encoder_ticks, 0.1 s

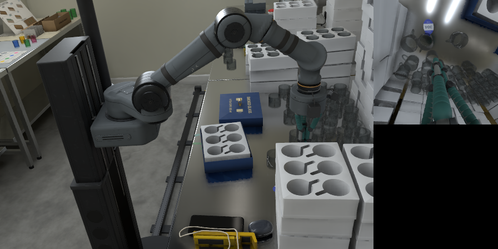R joints 44 -48 48 77 -17 66 102, 617 -77 125, -1 1 -100, -90 44 2, 2. Torso joints 802. Base. Camera 376 -1042 796, -11 86 -50, 99 6 -11
2553,1497,2597,2919,1851,2794,3211,2,802,0,0,2048

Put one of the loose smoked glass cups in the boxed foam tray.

2543,1514,2606,2899,1844,2803,3214,0,802,0,0,2048
